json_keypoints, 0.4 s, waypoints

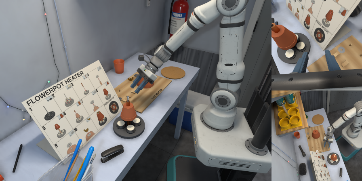R 489 -48 941, 57 38 -73, 55 -83 0, 43. Camera 366 763 1500, 12 -81 -57, -99 -15 0
{"arm": {"points": [420.5, -93.6, 1027.7, 471.7, -21.8, 940.5, 506.4, -74.1, 940.5]}}

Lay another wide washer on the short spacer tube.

{"arm": {"points": [487.7, -124.8, 939.5, 568.1, -81.0, 855.9, 577.5, -143.0, 855.9]}}
